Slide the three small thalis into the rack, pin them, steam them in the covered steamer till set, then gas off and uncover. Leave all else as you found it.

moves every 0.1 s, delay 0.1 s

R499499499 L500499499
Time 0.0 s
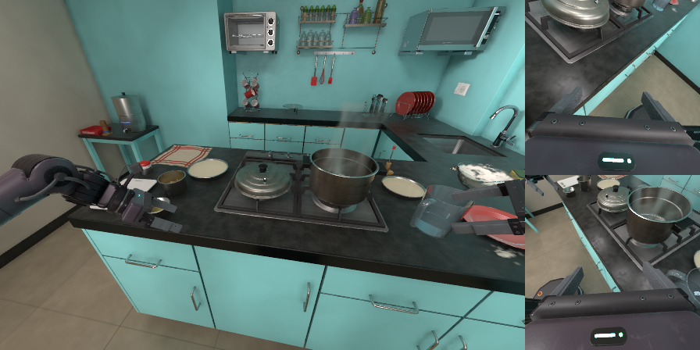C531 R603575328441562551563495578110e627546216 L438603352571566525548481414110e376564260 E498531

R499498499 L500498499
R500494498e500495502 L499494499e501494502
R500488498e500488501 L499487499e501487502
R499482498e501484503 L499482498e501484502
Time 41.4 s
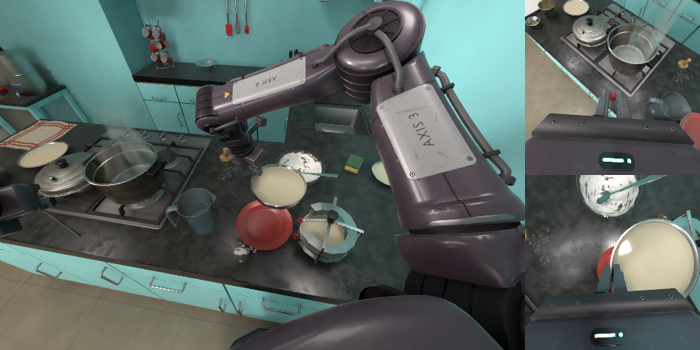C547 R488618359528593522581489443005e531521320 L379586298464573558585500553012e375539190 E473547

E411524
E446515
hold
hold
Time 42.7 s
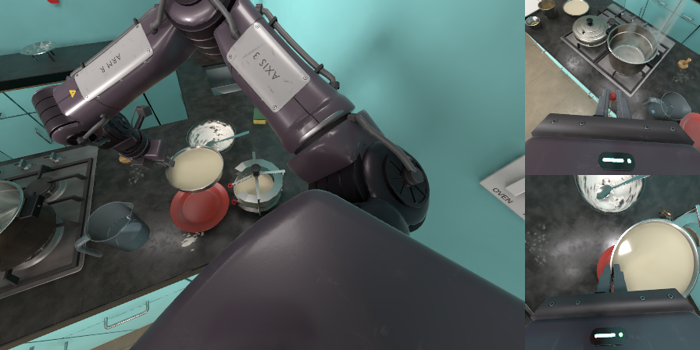C555 R429622341516593532598489485005e484522326 L360583238442573536552500585012e404537140 E447555

R501532498
R501533498500499499500
R501532499
R503528498e491518497
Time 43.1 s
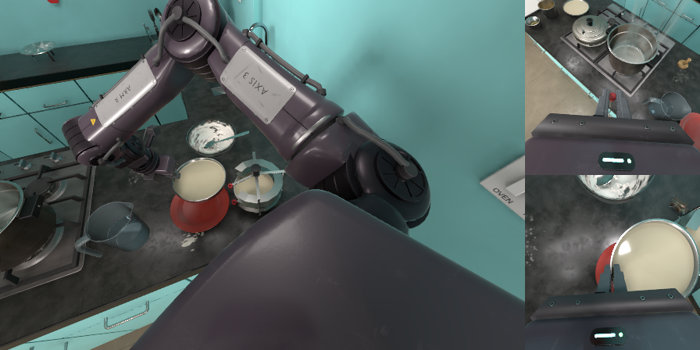C555 R429638340515593532598488487005e480531327 L360583238442573536552500585012e404537140 E447555

R507523499e495512498
R515513500
R521503501e511503511
R524498503e516505516
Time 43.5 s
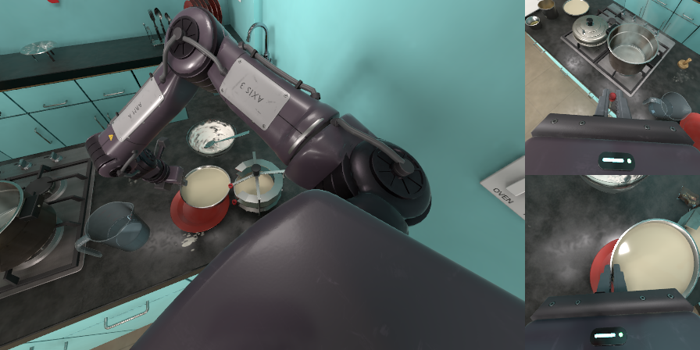C555 R434647340515593533599489487005e481536329 L360583238442573536552500585012e405537140 E447555

R525498503e516502514
R524499502e513499510
R522498501e512496508
R524498502e514496509
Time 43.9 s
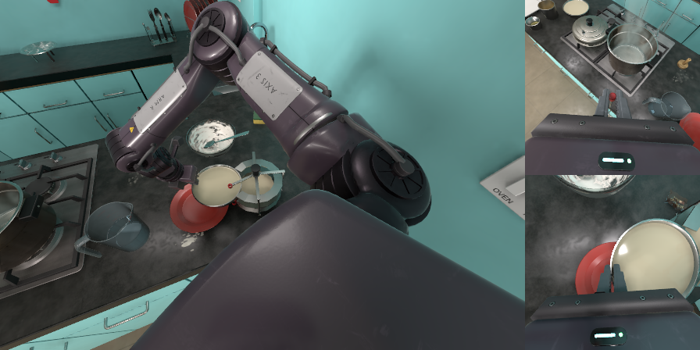C555 R443647341515593532599489487005e488536335 L360583238442573536552500585012e404537140 E447555

R526498502e515497509
R528499503e519498511
R530499503e523505514
R530499503
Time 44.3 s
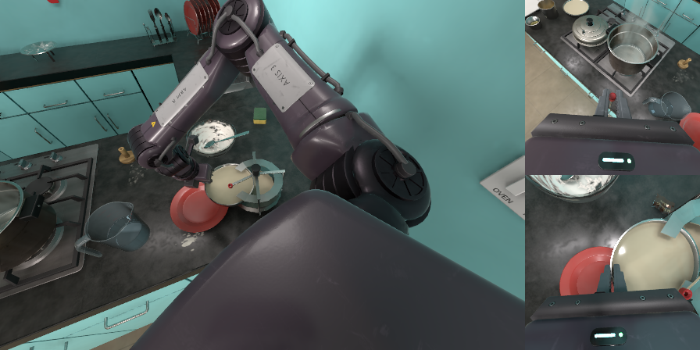C555 R455647343515593533599489487005e498536341 L360583238442573536552500585012e404537140 E447555

R529499503
R527498502
R525499501
R520499501
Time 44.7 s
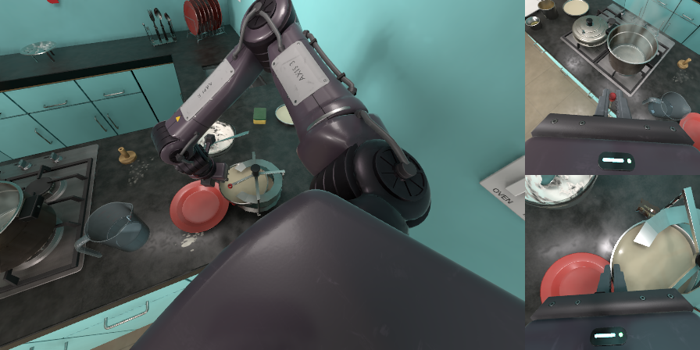C555 R466647344515593532598489487005e508535345 L360583238442573536552500585012e404537140 E447555

R517498501
R516498501
R516499501
R512500501
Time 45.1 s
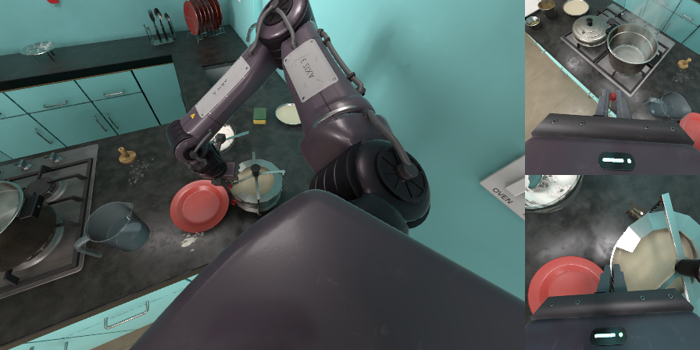C555 R472647344515593532598489487005e512535346 L359583238442573536552500585012e404537140 E447555

R508501501500499500512
R504501500
hold
hold
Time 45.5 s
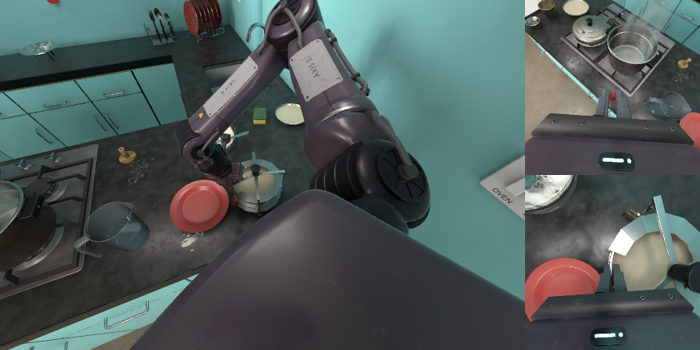C555 R475648345515593533599489488017e516536347 L359583238442573536552500585012e404537140 E447555

hold
hold
hold
hold
R501498500
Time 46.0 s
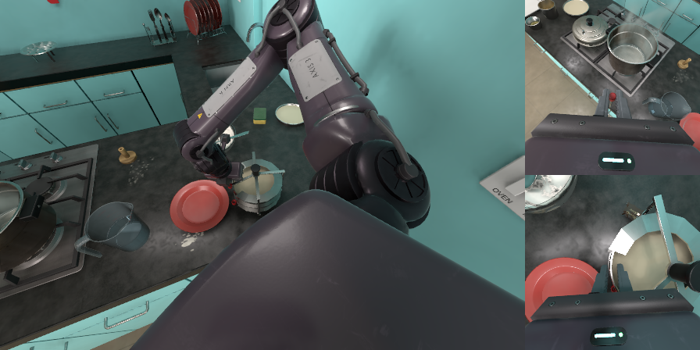C555 R475648345515593533599488488017e515536347 L359583238442573536552500585012e404537140 E447555

R501493500
R500486500
R495480500
R488476501e494486495
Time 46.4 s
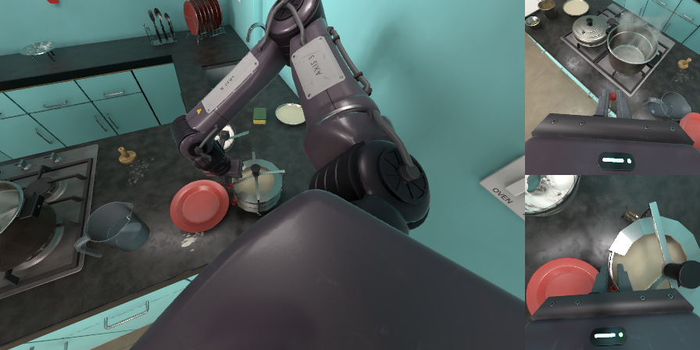C555 R474644345515593533599488488017e517534347 L359583238442573536552500585012e404537140 E447555

R480472507501499500500
R475470515501498500503
R484471529502495501500
R496473541504491501504
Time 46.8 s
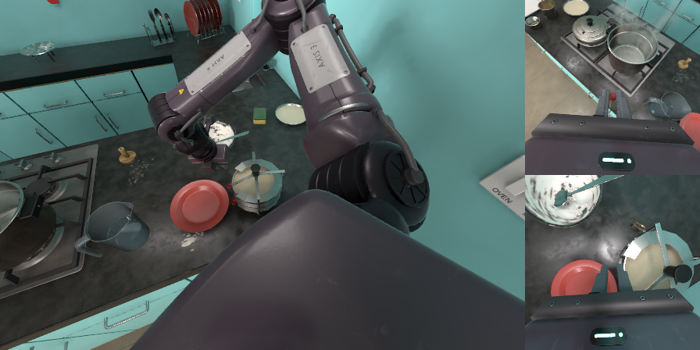C555 R465631350514593534599489491017e515528345 L359583238442573536552500585012e404537140 E447555

R504475547505490501500
R507475549505489502500e527493500
R509477548505489501500e530501502
R510479548505490501503e532510504
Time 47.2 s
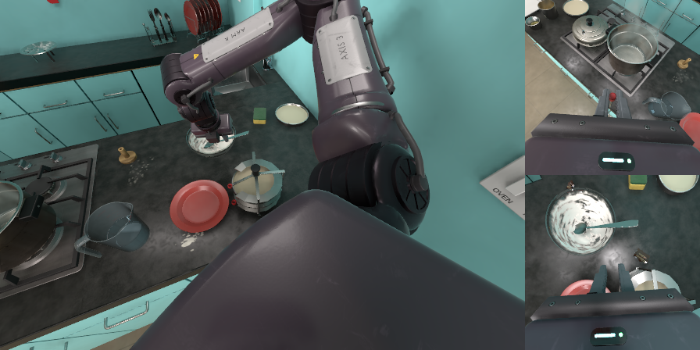C555 R466620371506591542599491506021e526524345 L359583238442573536552500585012e404537140 E447555

R514484548504490501500e534516504
R519488547504490501500e537523503
R524493545505490501500e538528501
R529497543505491501500e537528498
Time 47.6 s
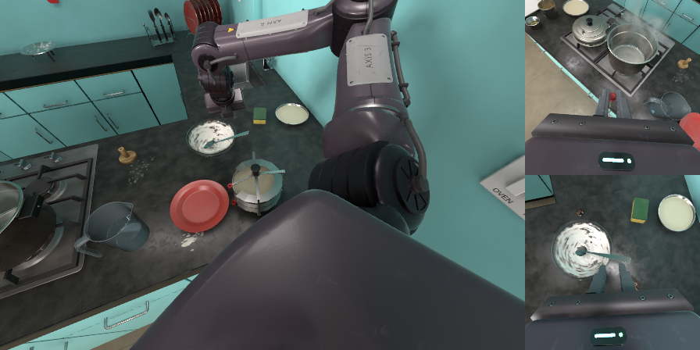C555 R473614392498588548598492520024e543531346 L359583238442573536552500585012e404537140 E447555

R532501541504492501500e535529495
R534504539504492501500
R535506538504492501500
R533505538504492501500
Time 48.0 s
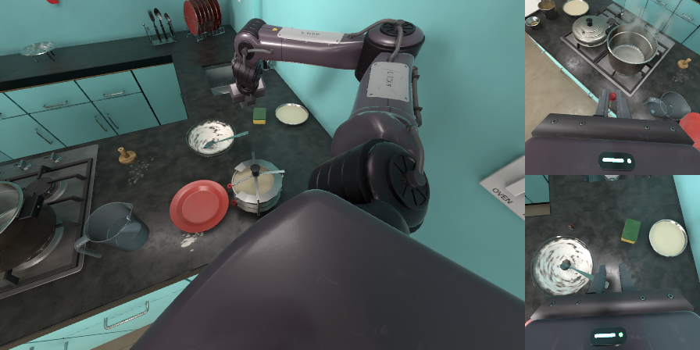C555 R489615413489585552594492533024e562546342 L359583238442573536552500585012e403537140 E447555

R534506537503493500500
R534506536503493500503
R534505537504492501500
R534505536504492501500
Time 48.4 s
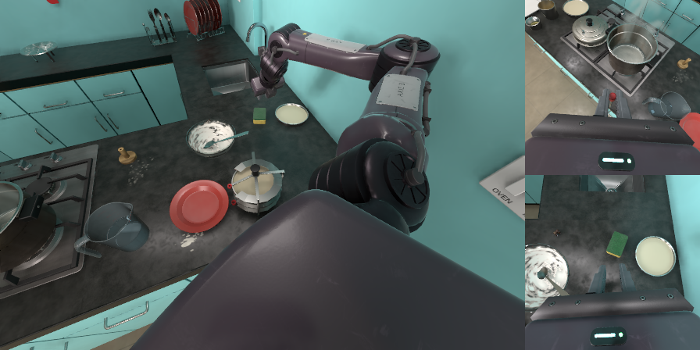C555 R504619430483582554590490543024e568550339 L359583238442573536552500585012e403537140 E447555

R532505534504493501500
R529505532503494501503
R525503526503495500500
R520502520503496500500
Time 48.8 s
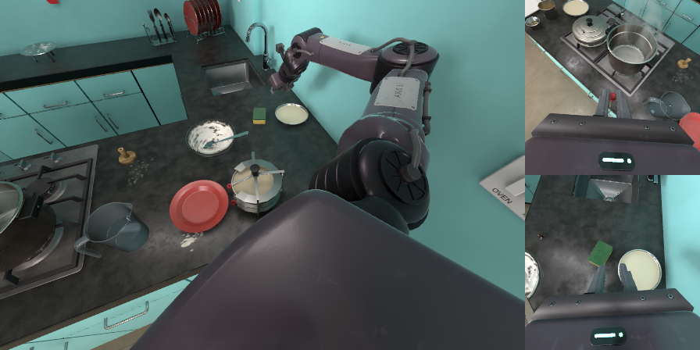C555 R518621445477580556585489551027e567550340 L359583238442573536552500585012e403537140 E447555

R514501514502497501500
R510500509501498501500
R505499504
hold
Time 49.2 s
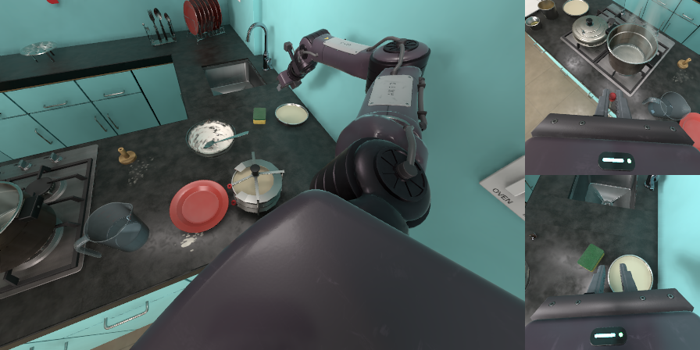C555 R522622450474578557584489554027e565550341 L359583238442573536552500585012e403537140 E447555

hold
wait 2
R500498498
R500497497
hold
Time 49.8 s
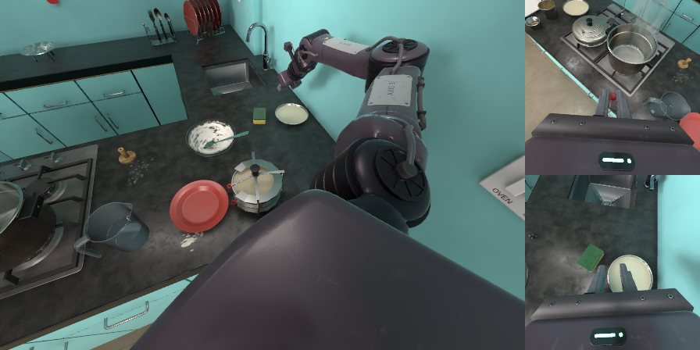C555 R522622450474578557584489554027e565550341 L359583238442573536552500585012e403537140 E447555

hold
hold
R500501499 L500501498
R500506499e496507502 L500507498e499506502
R500513498e497516501 L500514498e499514502
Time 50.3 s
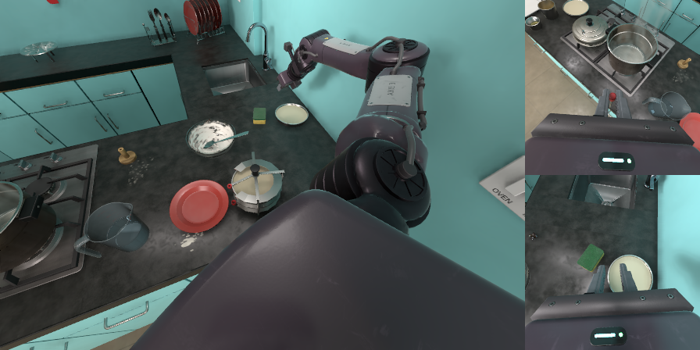C555 R522622450474578557584489554027e564550341 L359584238442573536552500585012e403537140 E447555

R501519498e498520501 L500520498e499519502
R501524498e496520502 L501525499e499521501
R500521498e496519502 L501523499e499521501
R500518499e497520502 L500520498e499520501
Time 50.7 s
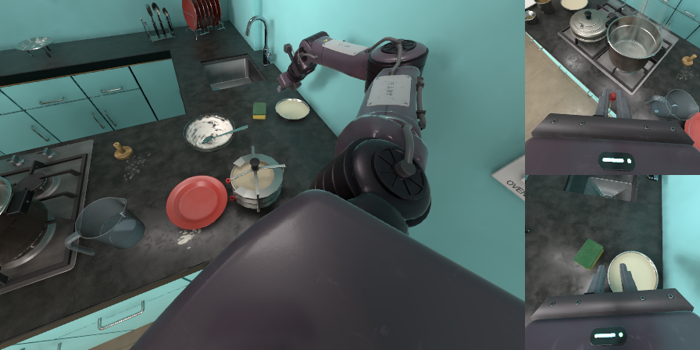C555 R522624450474578556584489553027e564549341 L359585238442573535552500585012e403536140 E447555

R500517498e497520501 L500519498e499519502
R501519498e497520501 L500519498e499519502
R500519499e497520502 L501520498e499520502
R500519498e497521501 L501520498e499520502
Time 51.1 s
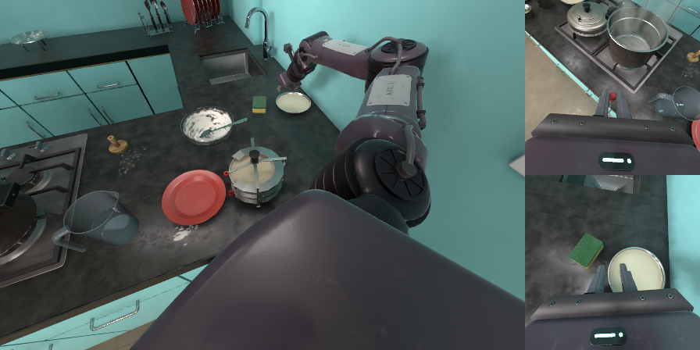C555 R522624450474578557584489553027e564550341 L359585238442573536552500585012e403537140 E447555

R500518498e498521501 L500519498e499519502
R501515498e498519501 L500515498e499517502
R501508498e498514501 L500509498e499513502
hold
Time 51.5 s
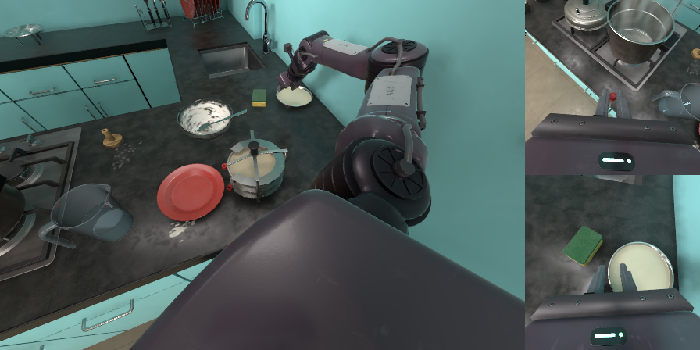C555 R522623450474578557584489554027e565550341 L359584238442573536552500585012e403537140 E447555

L501500499
hold
hold
hold
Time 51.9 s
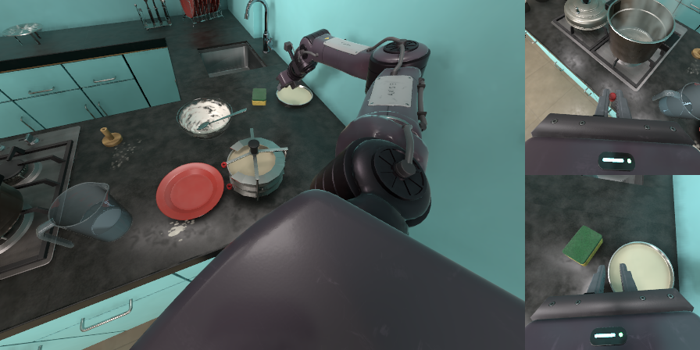C555 R522622450474578557584489553027e565550341 L359583238442573536552500585012e403537140 E447555

R499505499
R498513498500500499500
R498520498
R498523498
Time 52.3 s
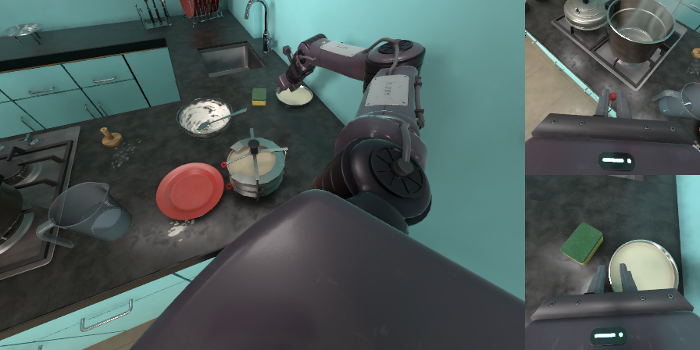C555 R521628450475579556584488553027e563551342 L359584238442573536552500585012e403537140 E447555

R498522498
R499518498
R500513499
R500509499
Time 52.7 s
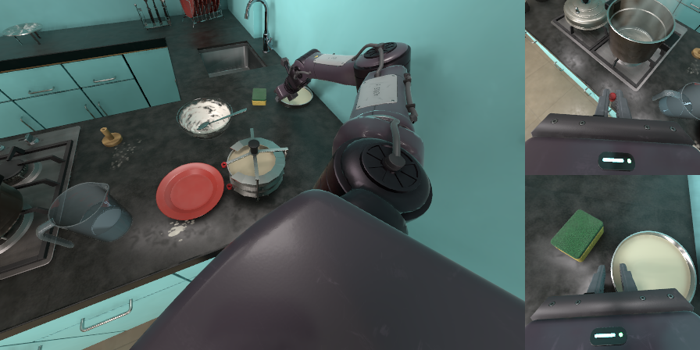C555 R521636450475579556584488554027e560552343 L359584238442573536552500585012e403537140 E447555

R500505498
hold
hold
R500498498501500500474
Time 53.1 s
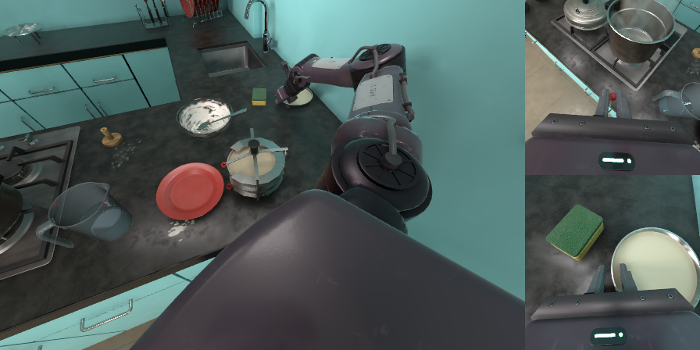C555 R521639450475579556584488554027e559553344 L359584238442573536552500585012e403537140 E447555

hold
R500498499
hold
hold
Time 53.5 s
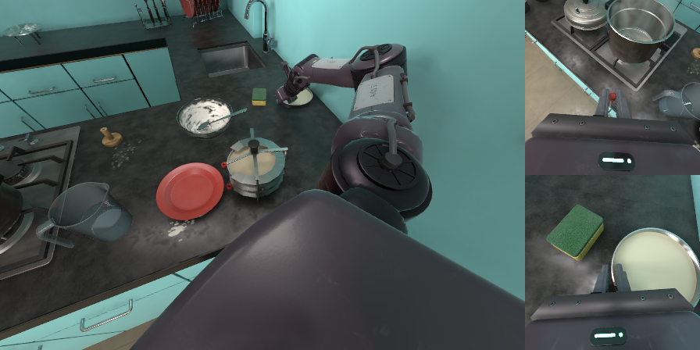C555 R521638450475578557584488553004e559553344 L359584238442573536552500585012e403537140 E447555

hold
hold
hold
R500498498
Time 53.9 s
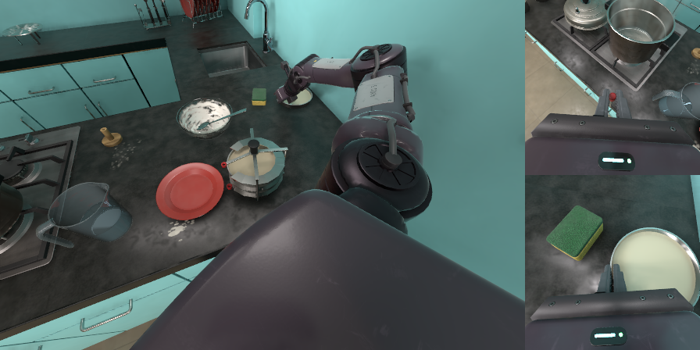C555 R521638450475578557584488553004e559553344 L359584238442573536552500585012e403537140 E447555

R500493498
R500486498
R501479498
R501475495
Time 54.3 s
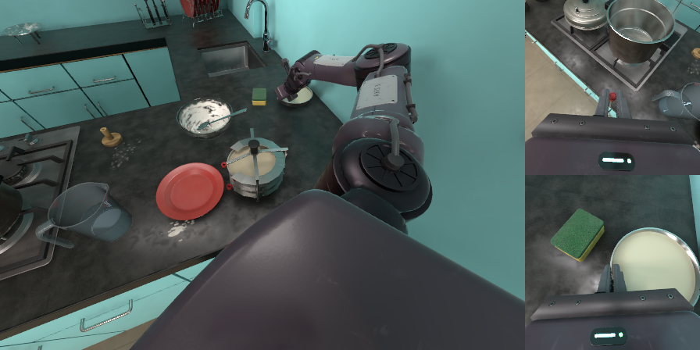C555 R521635449474579556584489554004e561552343 L359584238442573535552500585012e403537140 E447555

R500474491
R500476489
R500482491
R499486493
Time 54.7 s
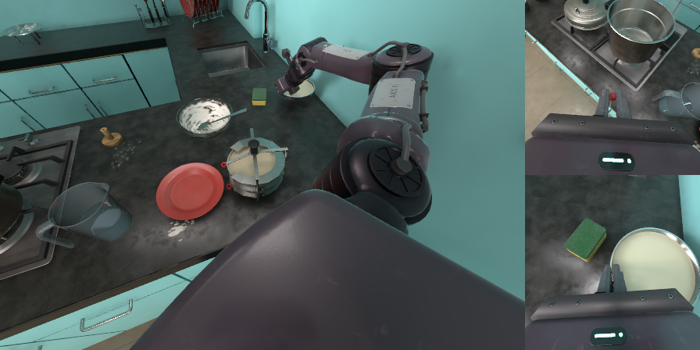C555 R520625446475578557584489553004e568551339 L359583238442573536552500585012e403537140 E447555

hold
R500496498
hold
hold
R501495498501500499500 L500498497
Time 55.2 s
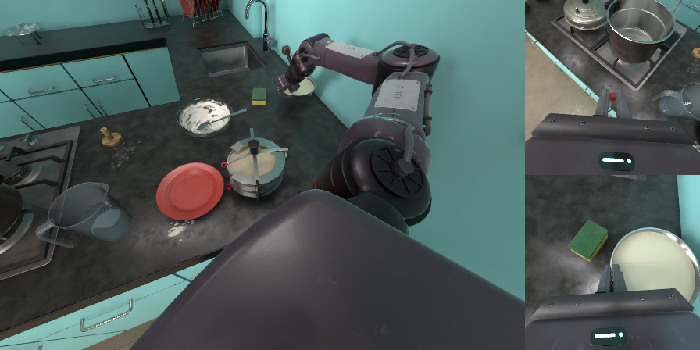C555 R520624445474578557584489554004e569551339 L359584238442573535552500585012e403537140 E447555

R501490498e498494501 L500493498e499492502
R500484498e497486502 L500485498e499484502
R500478498e497480502 L501479498e499478502
R500472498e498478501 L501475498e499476502
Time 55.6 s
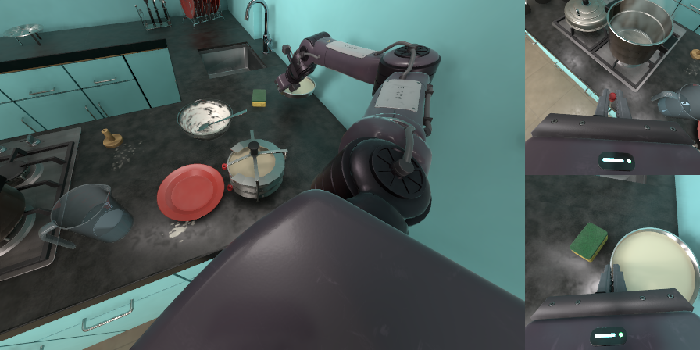C555 R520623445475579557584488554004e569551338 L359583238442573535552500585012e403537140 E447555

R501471498e498478501 L500474498e498476503
R501473499e497478502 L500475498e498477503
R501476499e497478502 L500477498e499477502
R500477498e497478502 L500479498e499477502
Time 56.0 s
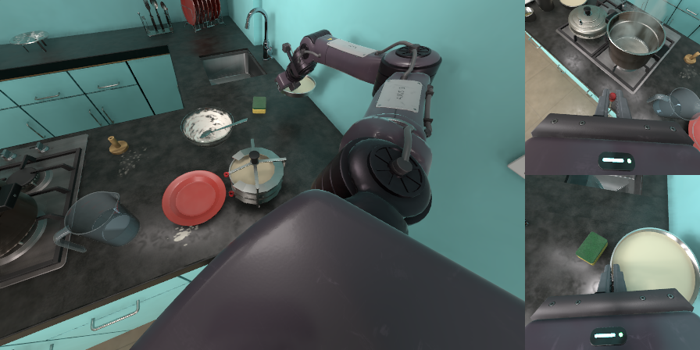C555 R521621445475579556584488554004e569550338 L359581238442573536552500585012e403535140 E447555

R500475498e498478501 L500478498e499477502
R501477498e498478501 L500479498e499478502
R500477498e497479502 L501479498e499478502
R500478498e497480502 L501481498e499479502
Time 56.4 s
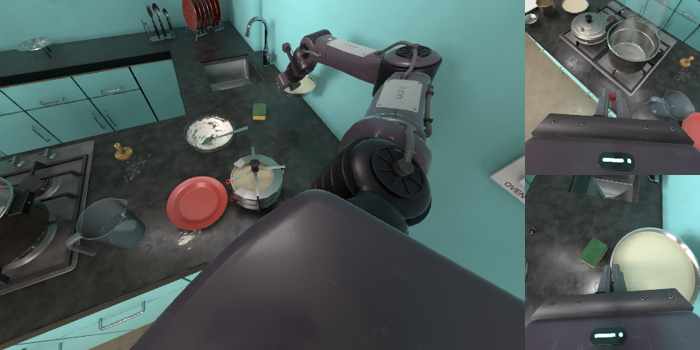C555 R520621445475578557584488554004e569551338 L359581238442573536552500585012e403536140 E447555

R500482498e497480502 L500484498e499480502
R501488498e496483502 L500490498e499485502
R500494498501500499500
R500497498
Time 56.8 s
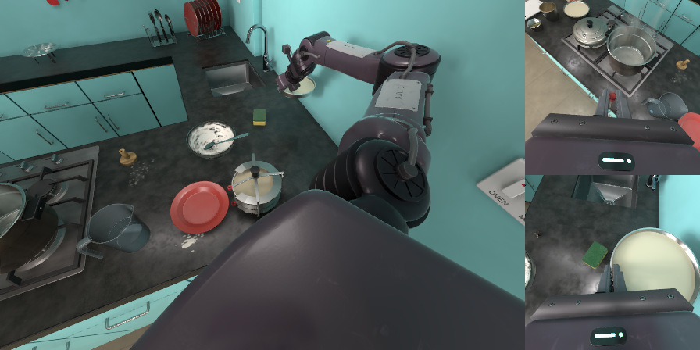C555 R520623445475578557584488554004e569551339 L359583238442573535552500585012e403537140 E447555

hold
hold
hold
R496497494
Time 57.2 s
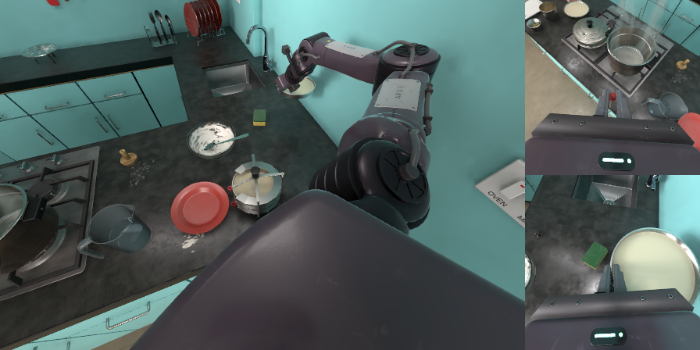C555 R520623445475579557584488554004e569551339 L359583238442573535552500585012e403537139 E447555

R490496489501501499500
R483496484501502499500
R476496480501503499500
R470496475501504500500
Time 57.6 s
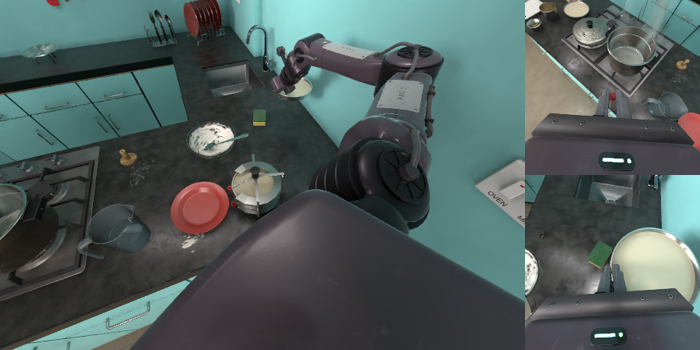C555 R513623439477579558585488551004e570551338 L359583238442573535552500585012e403537140 E447555

R466496471501505500500
R464497469501505499500
R462497468501504499500
R462496468500504500500
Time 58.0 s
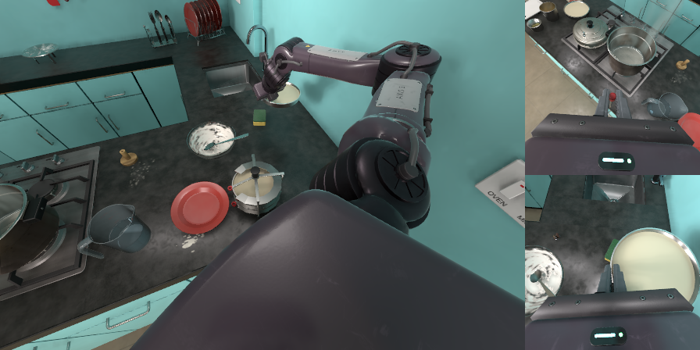C555 R499622428481578560589487544004e569551339 L359583238442573535552500585012e403537140 E447555

R462496468500505500500
R462497468501505499500
R463497468501505499500
R464498467501505500500
